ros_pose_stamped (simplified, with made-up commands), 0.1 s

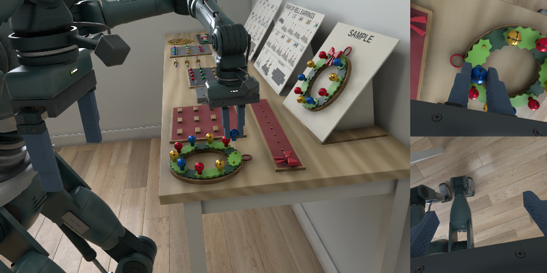R 281 -289 1044, 0 0 -100, 0 -100 0, 110. L 460 91 893, 0 1 -100, -97 -25 0, 20. Base. Camera 503 -670 1253, -13 89 -43, 99 11 -7
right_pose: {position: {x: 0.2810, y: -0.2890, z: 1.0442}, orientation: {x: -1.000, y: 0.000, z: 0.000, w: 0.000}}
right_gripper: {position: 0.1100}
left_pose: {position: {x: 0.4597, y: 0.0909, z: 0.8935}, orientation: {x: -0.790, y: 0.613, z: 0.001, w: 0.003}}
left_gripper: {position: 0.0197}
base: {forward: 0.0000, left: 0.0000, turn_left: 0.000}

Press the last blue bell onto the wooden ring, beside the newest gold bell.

right_pose: {position: {x: 0.2808, y: -0.2886, z: 1.0441}, orientation: {x: -1.000, y: 0.000, z: 0.000, w: 0.000}}
left_pose: {position: {x: 0.4581, y: 0.0762, z: 0.8735}, orientation: {x: -0.790, y: 0.613, z: 0.000, w: 0.003}}
left_gripper: {position: 0.0107}
base: {forward: -0.0002, left: 0.0000, turn_left: 0.000}
